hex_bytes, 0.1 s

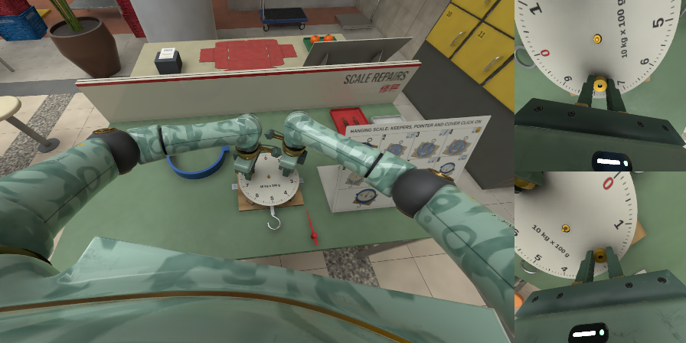R 106 566 358, -1 100 0, 36 0 93, 22. L -25 564 343, 2 100 -1, -35 -1 -94, 22. Base. Head 9 58. Camera 633, 0 85 53, 100 0 0

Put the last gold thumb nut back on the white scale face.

8008008007F7801ADDFFF7FC7FD8008017F9ADCFFF800800800800800
